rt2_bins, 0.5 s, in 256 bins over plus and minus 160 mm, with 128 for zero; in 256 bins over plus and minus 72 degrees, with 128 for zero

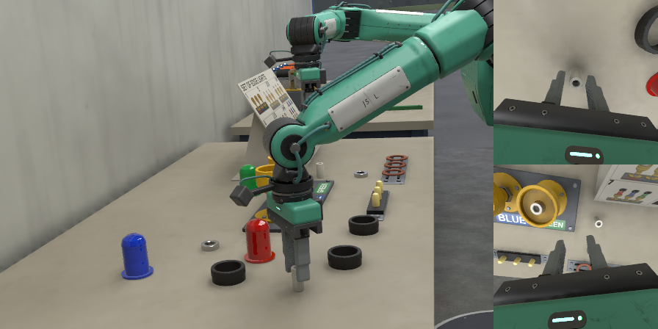R 546 117 181, 0 1 -100, 22 -98 -1, 34. L 515 755 37, 0 0 -100, 51 -86 0, 34. Base. Camera 380 1703 442, 20 -95 -23, -98 -19 -8

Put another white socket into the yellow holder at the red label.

0 128 128 128 128 128 128 176 128 128 128 128 128 128 219 128 128 128
